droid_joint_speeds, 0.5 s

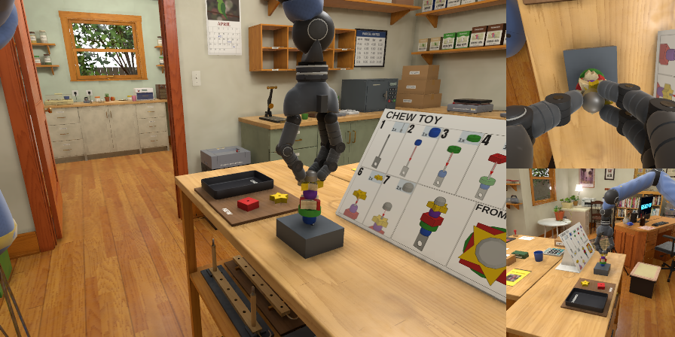R joints -9 119 4 120 -70 21 163, 545 -591 165, 0 0 -100, 80 -60 0, 17, tips 0 -20 176, 15 17 178, -15 22 178. Torso joints 630. Base. Camera -42 -854 354, 79 54 -28, 56 -83 -2

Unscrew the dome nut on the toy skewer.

[0.03, 0.10, -0.13, 0.01, 0.15, 0.02, -1.75, 0.99, 0.000, 0.008, -0.003, 0.000, -0.006, -0.002, 0.000, -0.008, -0.002, 0.003, 0.000, 0.000, 0.000]
